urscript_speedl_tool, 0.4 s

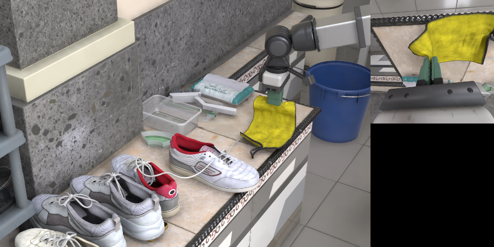R 259 854 1550, 3 100 6, -42 7 -90, 4. Camera 1394, 0 52 86, 100 0 0

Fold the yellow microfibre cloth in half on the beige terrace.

speedl(in_tool([0.004, 0.155, 0.038, 0.10, 0.00, -0.02]), a=5)
rq_move(245)
